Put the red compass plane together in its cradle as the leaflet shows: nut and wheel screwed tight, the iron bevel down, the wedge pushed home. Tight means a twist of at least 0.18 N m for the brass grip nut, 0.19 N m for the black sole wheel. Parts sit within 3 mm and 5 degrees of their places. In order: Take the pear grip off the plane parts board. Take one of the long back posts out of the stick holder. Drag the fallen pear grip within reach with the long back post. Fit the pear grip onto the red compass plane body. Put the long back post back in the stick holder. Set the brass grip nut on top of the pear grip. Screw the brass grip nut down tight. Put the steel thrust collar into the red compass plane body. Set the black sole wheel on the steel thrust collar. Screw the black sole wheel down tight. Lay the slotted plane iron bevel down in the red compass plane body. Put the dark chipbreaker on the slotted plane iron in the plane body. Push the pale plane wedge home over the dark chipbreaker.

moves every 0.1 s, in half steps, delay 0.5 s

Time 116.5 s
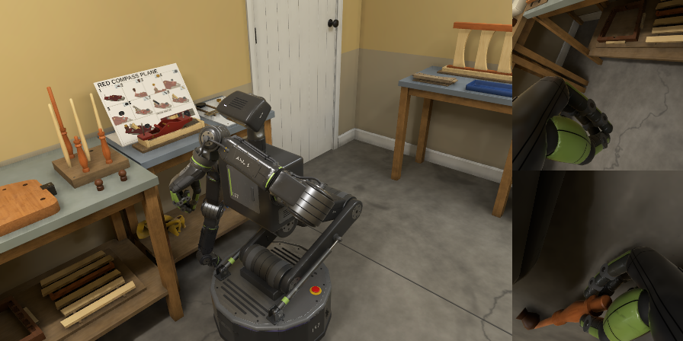C528 R456848632585517550485599491017t516526624i525557625m506557625r490543556l478541551e437743612 L445648474505600491600496505000t516459623i524450625m506451625r490459560l478460555e525630440

R501498498500502500500
R501498498
hold
hold
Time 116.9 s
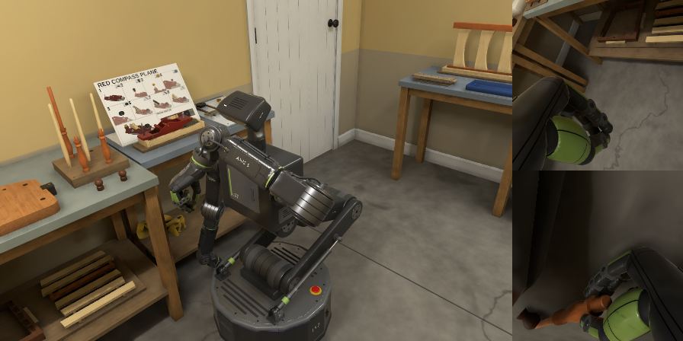C528 R457848630588517544485599493017t516526624i525557625m506557625r490543556l478541551e436744611 L445648474505600491600496505000t516459623i524450625m506451625r490459560l478460555e525630440

Rt504527491
L498502496
R501494506502500497500 L493508483503492502500t500507501i501493502m500491502r500500502l501500501
R501488508503498495500 L484518464504484505500t500523502i502477503m501474503l500500502
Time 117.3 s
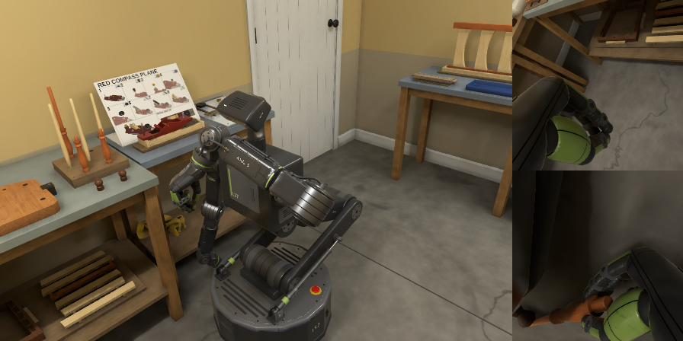C528 R457848629589517542484599493017t514526624i525557625m507558626r490543556l478541551e436744611 L445648474505600491600496505000t516459623i524450625m506451625r490459560l478460555e525630440

R503480510503494495500 L472536443507476507500t500532502i501465501m501465501
R502472514502492494500t505528491i495484493m499488494 L463552424509468509500t500529500i500474499m500472499r500500502l500500502
R502464514502492494500 L459570407510458510500t499517499i498486498m499484498r500500502
R501458513502490497500 L458586397512452511500i498493498r500500502l500500502e510542483
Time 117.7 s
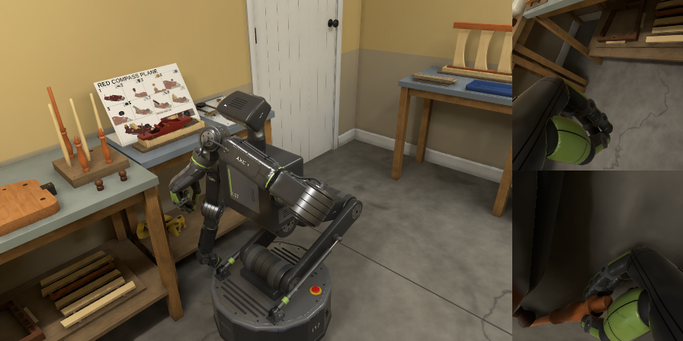C528 R457848630589516542485599494017t514526624i525557625m507558626r490543556l478541551e436744611 L445649472504600492600496508000t516459623i524449626m506450625r490459560l478460555e525630440

R502456511501490498500 L464598396510452510500i499495499r500500502
R502456511501490498500 L473606397510452507500t500501500
R502460511501492498500e497474545 L483616404508452503500l501501501
R501468508501494498500e494478533 L492620411506452502500r500501501
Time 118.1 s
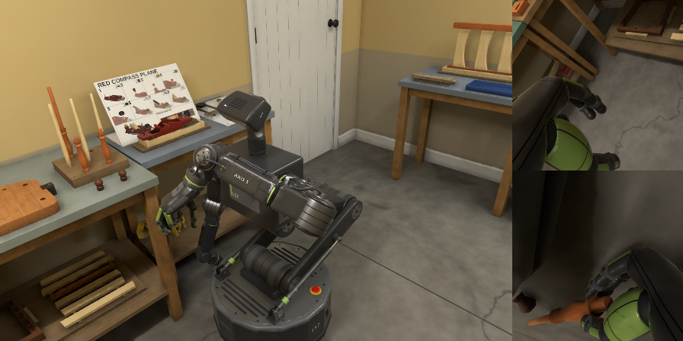C528 R457843632588513546489599494017t515526624i524557625m507558626r490543556l478541551e438742617 L438658460500600498596500527057t516489625i525418627m507416626r490459563l478460557e526635437

R499476504501496498500i498484494 L504624419504454501500
R500482503500496497500 L513628426504456498500
R500488503 L524630436502458497500e497544493
R500492503 L532632444501460496500e493542495
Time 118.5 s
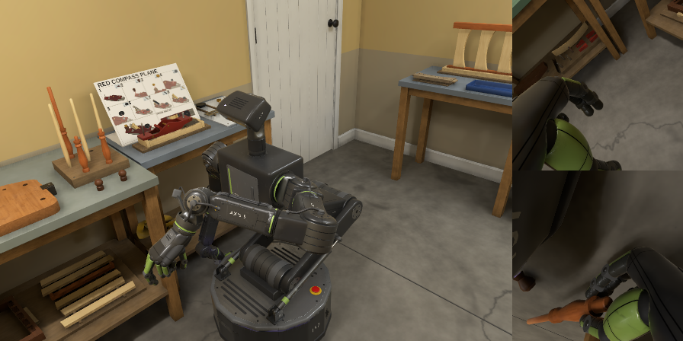C528 R458834635584512553490599494017t516525624i523557625m507558626r490543556l478541551e441736631 L431680438494600506581501559066t515494624i524413625m506413625r490459565l478460559e527645434

R500496500501500498500 L542632451500462493500e498546496
L549634459500464490500e495552497
L554632470498466489500e496550499
R500498500 L556632481498468489500e487550501
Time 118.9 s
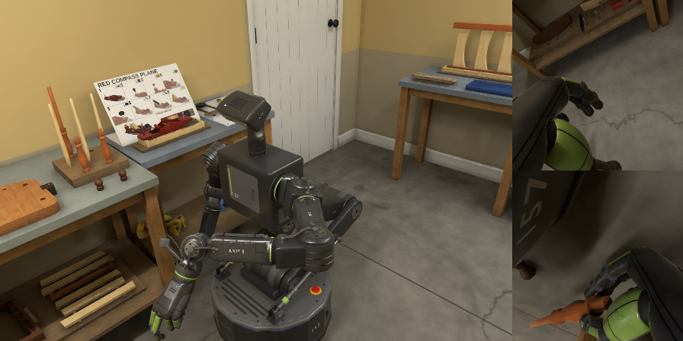C528 R458829636582511556491599494017t516526624i525557626m507558626r490543556l478541551e440732636 L433707421493599508556497583066t515494624i524413625m506413625r490460566l479461559e527656431

L560632489498470489500e486550502
L563630498498472486500
L569628510499474484500
L573626518499478484500
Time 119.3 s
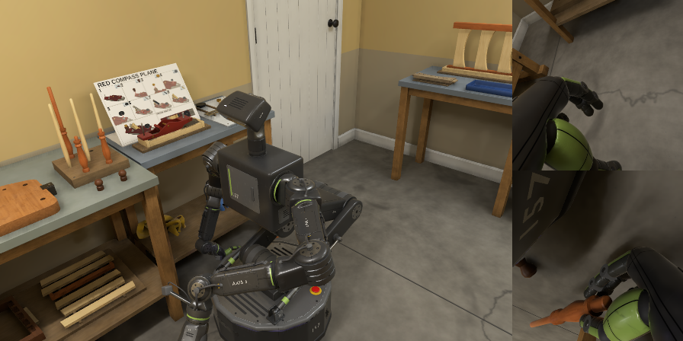C528 R458829636582511556491599494017t516526624i525557626m507558626r490543556l478541551e440731637 L443736411497600507531494595066t515494624i524413625m506413625r490460566l479461559e526666430

L577620526499480484500e491558513
L580616533499480484500e487556515
L581610541499482484500e487558518
L586608549498484482500
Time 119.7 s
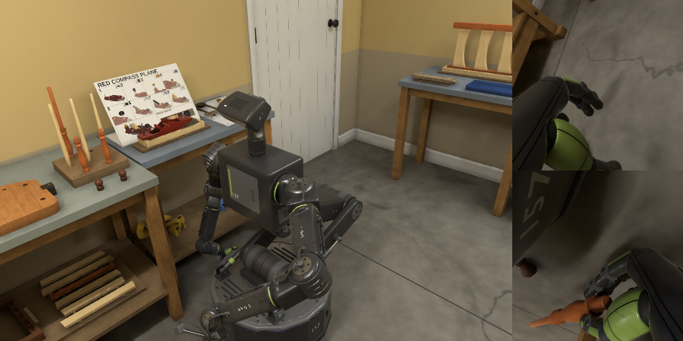C528 R458829636582511556491599494017t516526624i525557626m507558626r490543556l478541551e440732637 L457766409505600506508493599066t515494624i524413625m506413625r490460566l479461559e524678431

L589600554498484482500
L592596561501486481500
L596588566501488481500e500560532
L595582573501490481500e498558533
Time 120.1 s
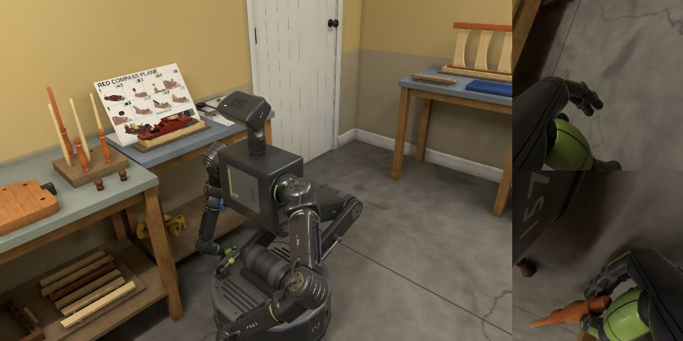C528 R458829636582511556491599494017t516526624i525557626m507558626r490543556l478541551e440731637 L474792415516598508491494599066t515494624i524413625m506413625r490460566l479461559e522691434

L597574577501490481500e503558537
L597566577501492481500e508556540
L586552569502494484500e509548539
L570540560500494486500e508540533
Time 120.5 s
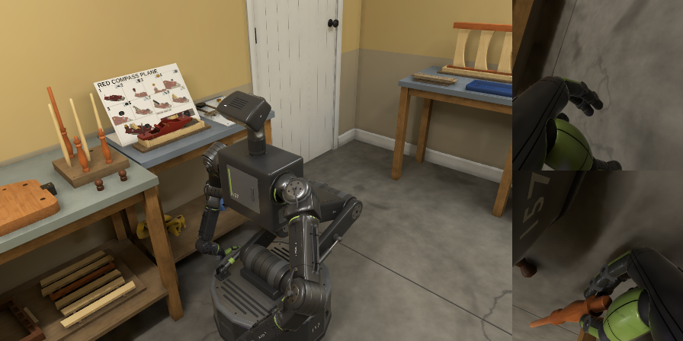C528 R458829636582511556491599494017t516526624i525557626m507558626r490543556l478541551e440731637 L494814428528595510480496598066t515494624i524413625m506413625r490460566l479461559e521705439

L553528546501496488500
L539520535501498491500
L525510523e518514516
L514506515e519510511
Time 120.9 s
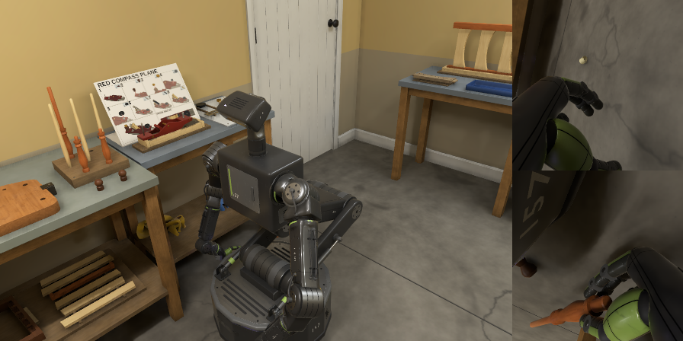C528 R458829636582511556491599494017t516526624i525557626m507558626r490543556l478541551e440731637 L516830445541590513473498596066t515494624i524413625m506413625r490460566l479461559e522717447

L508502506501500498500
hold
hold
hold
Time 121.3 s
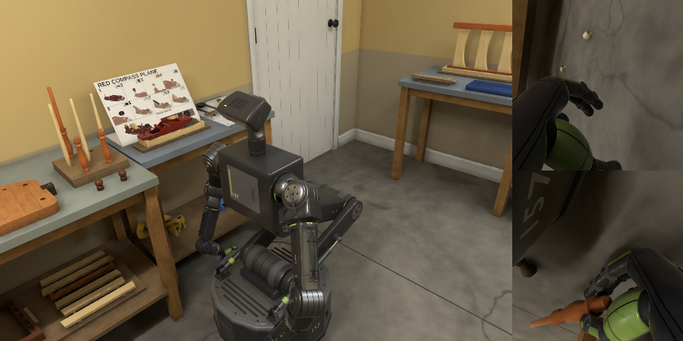C528 R458829636582511556491599494017t516526624i525557626m507558626r490543556l478541551e440732637 L527835454547587514470500595066t515494624i524413625m506413625r490460566l479461559e524725453

hold
L501500498
L501500496
L498500496
Rt504528490i496485493m498487493
hold
L500500500
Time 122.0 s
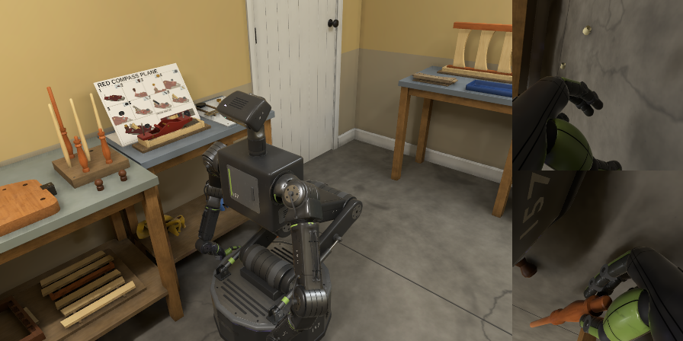C528 R458829636582511556491599494017t516526624i525557626m507558626r490543556l478541551e440731637 L529836455547587515470500595066t515494624i524413625m506413625r490460566l479461559e526726455

hold
B496502494
B489506483
B481512471
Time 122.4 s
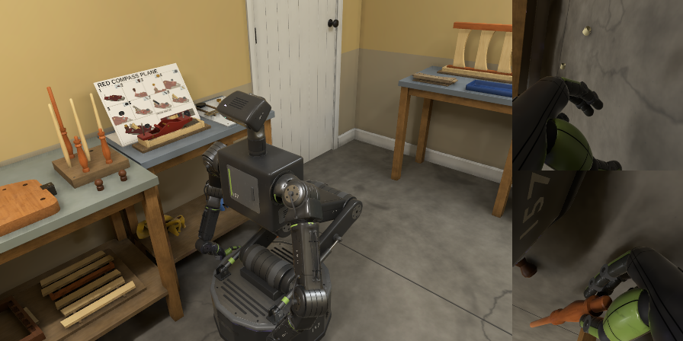C528 R458829636582511556491599494017t516526624i525557626m507558626r490543556l478541551e440731637 L529836455547587515470500595066t515494624i524413625m506413625r490460566l479461559e526726455

B473517459
B467522448
B461526439
B457529432
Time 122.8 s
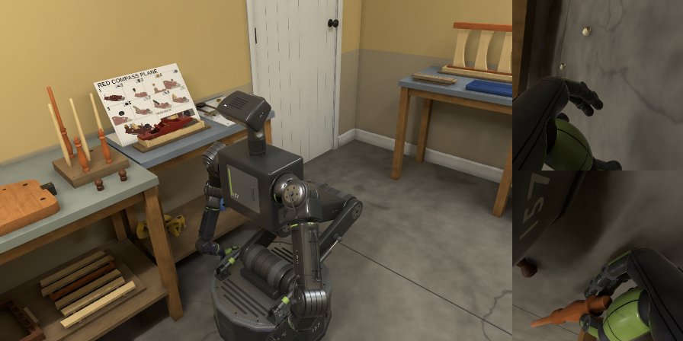C528 R459829637582510556491599494017t516526624i524557625m506557625r490543556l478541551e441731638 L529836455548587515471500596066t515494624i524413625m506413625r490460566l479461559e526726455

B455531428
B453532425
B453532425
B454531427
